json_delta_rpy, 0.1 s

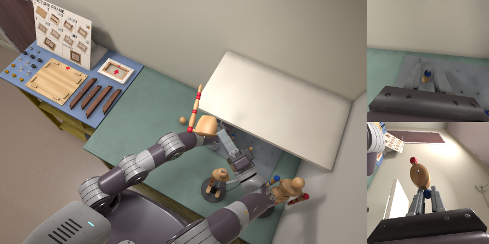R 402 -124 524, 51 85 15, -23 -3 97, 20. L 710 -89 68, 85 -9 -53, -11 -99 -1, 34. Base. Camera 55 -173 1284, 39 21 -90, 49 -87 0

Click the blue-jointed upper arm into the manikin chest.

{"right": {"grip": 0.00}}
